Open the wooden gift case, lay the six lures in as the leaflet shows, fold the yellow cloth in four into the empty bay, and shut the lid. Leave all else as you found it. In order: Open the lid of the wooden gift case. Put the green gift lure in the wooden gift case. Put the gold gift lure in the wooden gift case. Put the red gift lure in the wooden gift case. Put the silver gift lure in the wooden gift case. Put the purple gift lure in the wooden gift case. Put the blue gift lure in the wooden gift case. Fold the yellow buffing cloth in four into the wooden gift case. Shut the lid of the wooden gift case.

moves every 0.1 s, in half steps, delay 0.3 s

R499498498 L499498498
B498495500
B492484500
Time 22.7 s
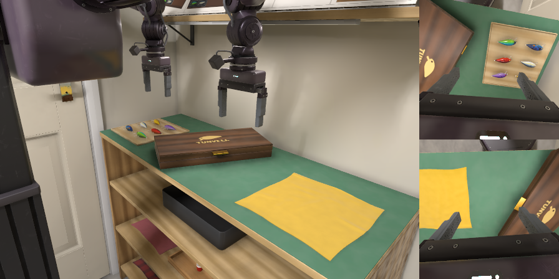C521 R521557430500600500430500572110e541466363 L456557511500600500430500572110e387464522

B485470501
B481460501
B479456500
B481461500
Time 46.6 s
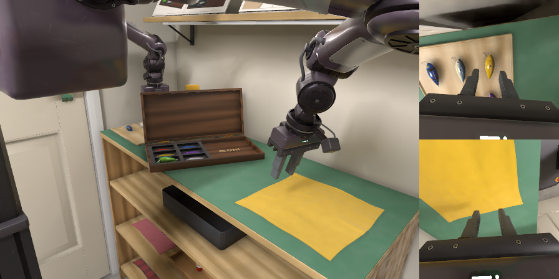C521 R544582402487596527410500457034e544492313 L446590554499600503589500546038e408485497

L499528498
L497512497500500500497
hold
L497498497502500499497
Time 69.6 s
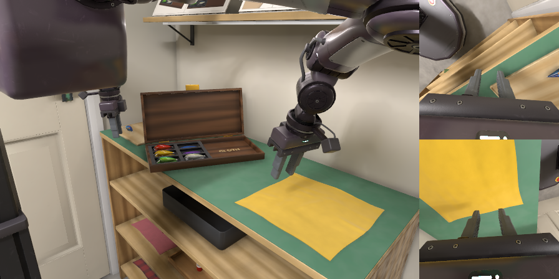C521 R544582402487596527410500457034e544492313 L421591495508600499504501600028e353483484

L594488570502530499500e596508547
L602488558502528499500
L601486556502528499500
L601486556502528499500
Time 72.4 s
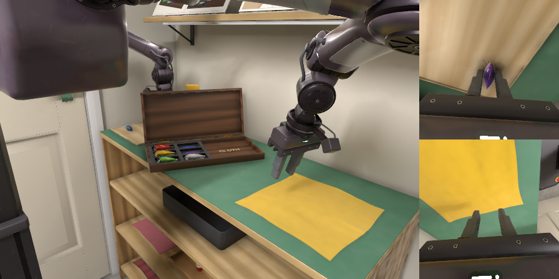C521 R544582402487596527410500457034e544492313 L462599536508600495552500585022e406494497

L478428487502494499500e455456512
L443442464500486500500
L408478442498476501500
L390502433500472500500
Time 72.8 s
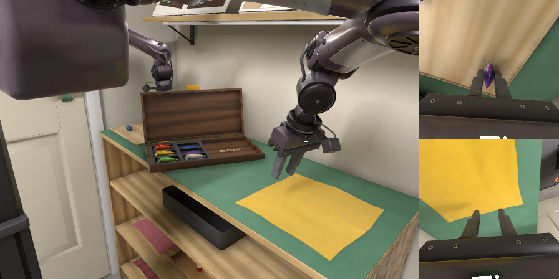C521 R544582402487596527410500457034e544492313 L461593535509600495551500586020e404491497

L389508432500472500500
L392512429498472501500
L397512425498470501500
L419508409498468501500
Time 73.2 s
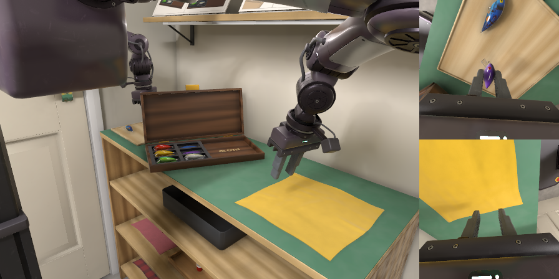C521 R544581402487596527410500457034e544492313 L441589523509600497535499594020e379486496

L448502390498468501500
L494496382500470500500
L533490382500472500500
L552488382498474501500
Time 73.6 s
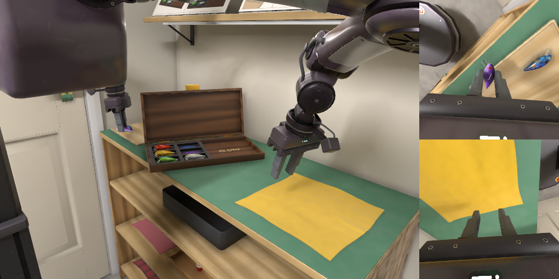C521 R544581402487596527410500457034e544492313 L420591501509600499508500600020e353483484

L560488386498476501500e562518539
L569488393500476500500
L578486404500478500500
L597490435498482501500
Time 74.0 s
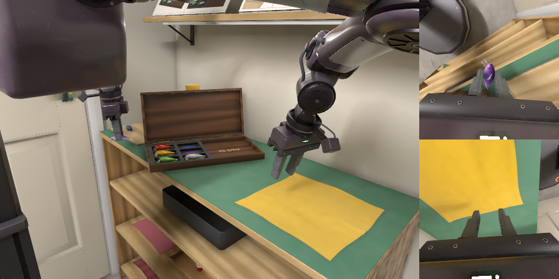C521 R544582402487596527410500457034e544492313 L428589478508600501490500600020e355485485

L615492475498488501500
L621494510500494500500e625508517
L621496531e607502506
L619496541499498498500e597500496
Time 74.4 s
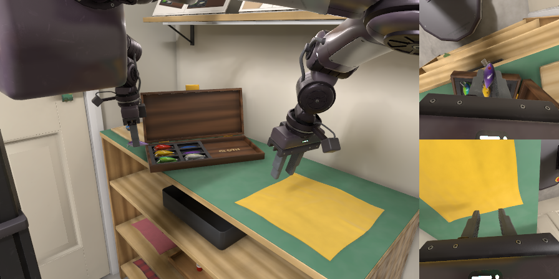C521 R544581402487596527410500457034e544492313 L448587462508600502476500597020e379491495

L614498542
L588514532
L552532518
L521526509
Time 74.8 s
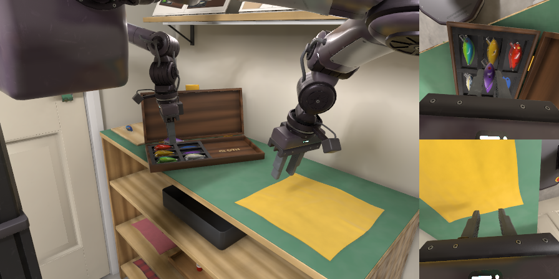C521 R544582402487596527410500457034e544492313 L476586469508600502474500596020e405493497

hold
L496500501
hold
hold
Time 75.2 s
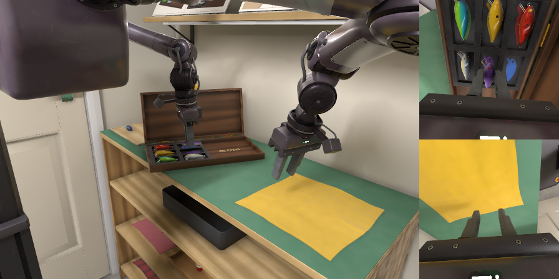C521 R544582402487596527410500457034e544492313 L487591472508600502474500596020e416495494

hold
L497514500
L497528500500500500508
L497526500
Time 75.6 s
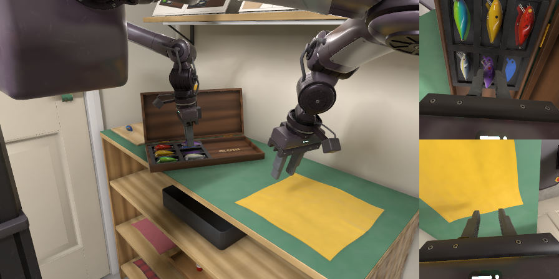C521 R544582402487596527410500457034e544492313 L486591473508600502474500596020e416495494

L499512498
hold
hold
hold
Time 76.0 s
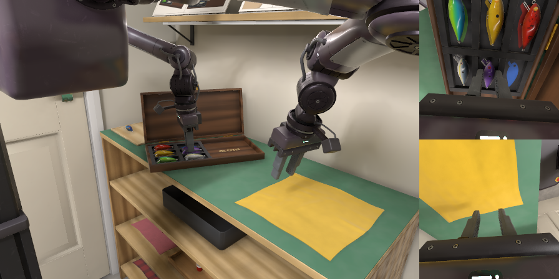C521 R544582402487596527410500457034e544492313 L486596473508600502474500596028e416497494

L497502500
hold
hold
hold
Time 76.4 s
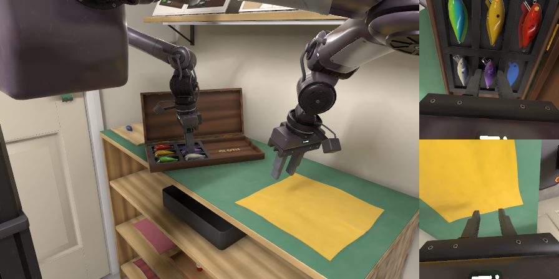C521 R544582402487596527410500457034e544492313 L486596472508600502474500596028e416498494

L489460496
L474426491e476462515
L436442478
L396476465
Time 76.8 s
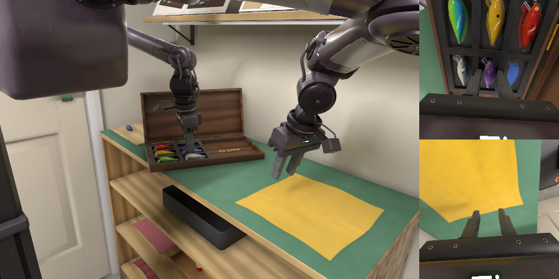C521 R544582402487596527410500457034e544492313 L486595472507600502474500596028e417498493

L378496459
L377504461500502500500
L377508471500504500500e403492494
L379508488501508502500
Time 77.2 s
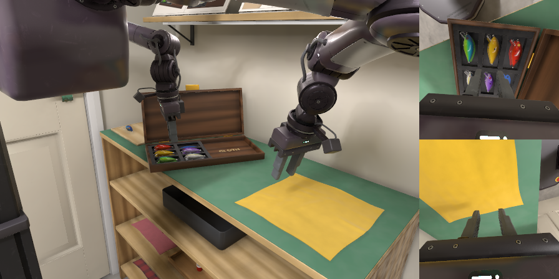C521 R544582401487596527410500457034e544492313 L470585467508600502474500596028e405492497

L388508522501516502500
L400512562500524503500
L416512590501530504500
L432512605503534503500
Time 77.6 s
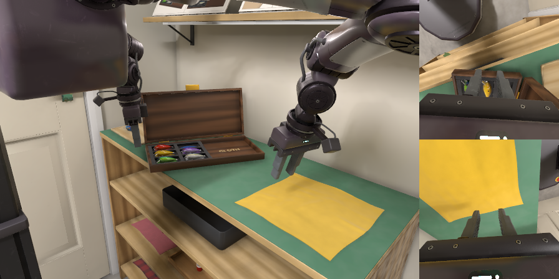C521 R544582402487596527410500457034e544492313 L443587462508600502479499598028e381491496

L440512612503536503500
L441510613502536506510
L450506614504540505500
L460502616504548505500
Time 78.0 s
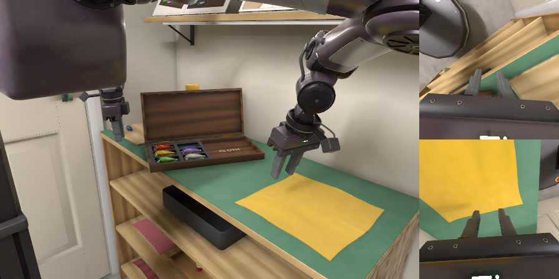C521 R544581402487596527410500457034e544492313 L425590483506600502502498600028e357485487

L484494616502560506500
L510486613501570507500e555500537
L523482601504568507500
L523482586504558507500
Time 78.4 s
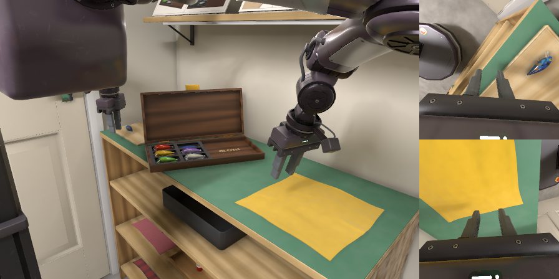C521 R544581402487596527410500457034e544492313 L415591512503600501542498591037e355484485

L516498555501540504500
L509510532501524502500
L500510513501512502500
L500502503
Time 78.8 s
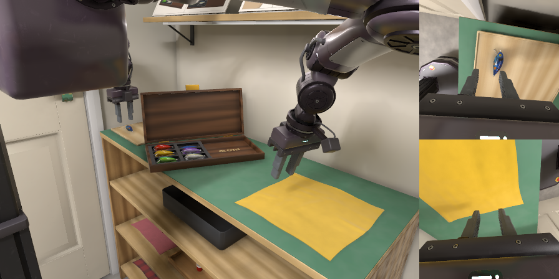C521 R544582402487596526410500457034e544492313 L420588532499600502576500565038e367484492

hold
hold
hold
hold
L502498496
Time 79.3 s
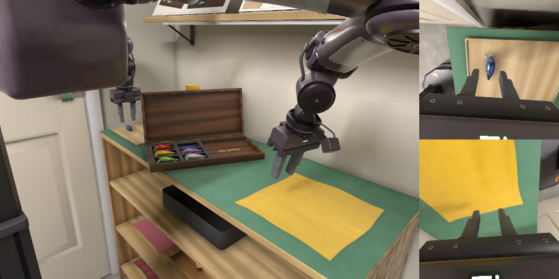C521 R544582402487596527410500457034e544492313 L421590533498600502579500561038e370485493

hold
hold
hold
L497522500
L497544503500498500497
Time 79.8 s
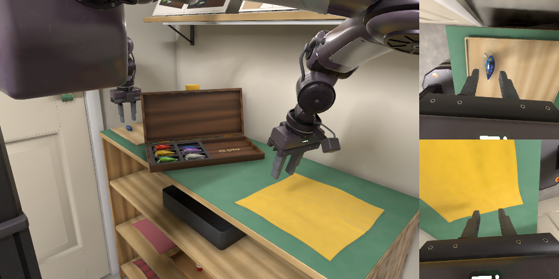C521 R544582402487596527410500457034e544492313 L421590533498600502579500561038e370485493

L497542503
L498528501
L500512497
L499502496502500499497
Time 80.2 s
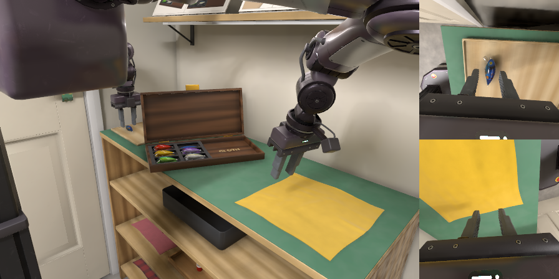C521 R544582402487596527410500457034e544492313 L420596534498600502579500562038e372487494

hold
L499498498500500500497
hold
L499498498500500500497
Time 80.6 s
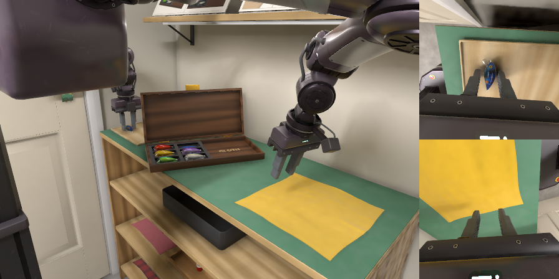C521 R544582402487596527410500457034e544492313 L421599534499600502579500562032e373488494

hold
L500496497500500500497
hold
L500498497500500500497
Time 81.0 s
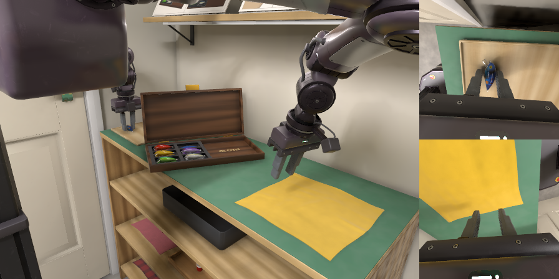C521 R544582402487596526410500457034e544492313 L420599534498600502579500562026e373488494

L499494498
L498462494500498500497
L495428485502492499500
L486444456503472497500
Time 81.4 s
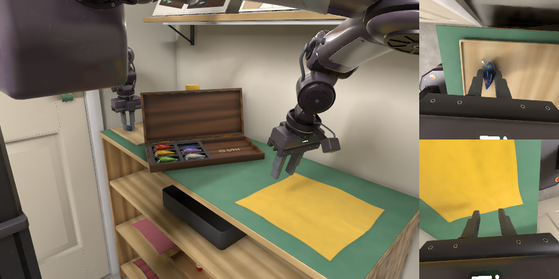C521 R544582402487596527410500457034e544492313 L421599534498600502579500562021e373488494

L478482422503450495500
L475508397505436493500
L481516385503428492500
L500510379502434493500
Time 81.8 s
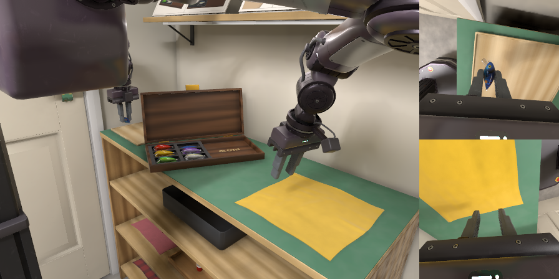C521 R544582402487596527410500457034e544492313 L419588527500600503568498573020e365484491

L525502379502446493500
L545494383502456493500
L554490385500462494500e538510526
L557488385499464496500e558516537
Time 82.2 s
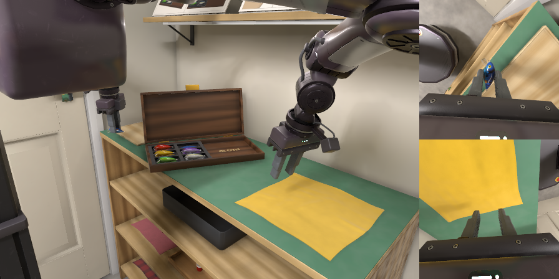C521 R544581402487596527410500457034e544492313 L417591502503600507524492597020e353483484

L560486391500466494500e581524539
L570488403500466494500e609530544
L586488422499468496500
L602490465500476497500
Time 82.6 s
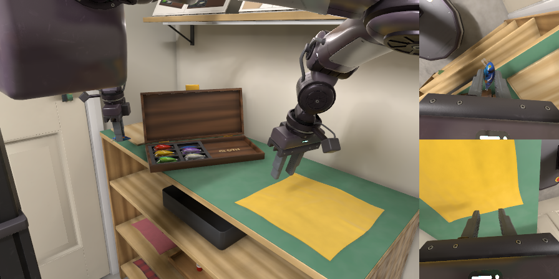C521 R544582402487596526410500457034e544492313 L431588474505599510492491599020e365487490

L611492513500486497500
L611494547499494498500
L606494562e578492502
L603494568
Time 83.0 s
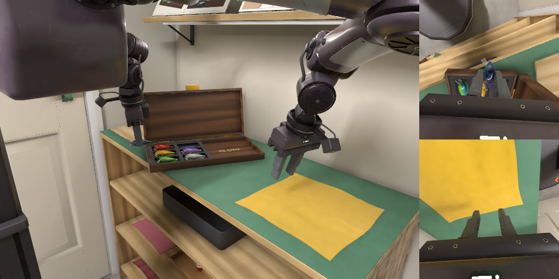C521 R544582402487596527410500457034e544492313 L450587465505599511475490596020e387492496

L598498566
L574514550
L543532529
L516526513
